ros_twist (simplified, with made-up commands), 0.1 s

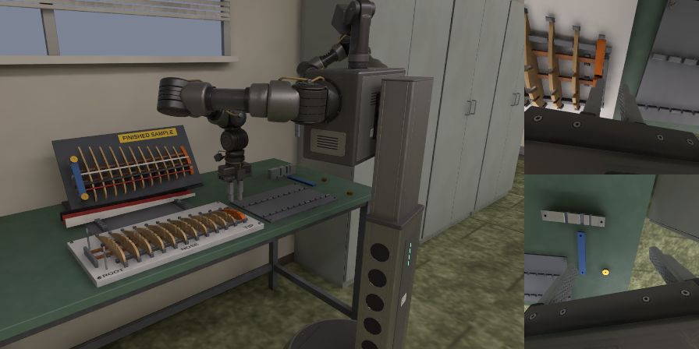R 493 -385 1029, 0 0 -100, 13 -99 0, 110. L 377 226 899, 0 0 -100, -28 -96 0, 24. Base. Camera -505 1177 1383, 60 -75 -29, -78 -62 0

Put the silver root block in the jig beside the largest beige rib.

right_twist: {linear: {x: 0.000, y: 0.000, z: 0.000}, angular: {x: 0.00, y: 0.00, z: 0.00}}
right_gripper: {position: 0.110}
left_twist: {linear: {x: 0.002, y: -0.005, z: 0.001}, angular: {x: 0.00, y: 0.00, z: 0.00}}
left_gripper: {position: 0.024}
cmd_vel: {linear: {x: 0.000, y: 0.000}, angular: {z: -0.48}}
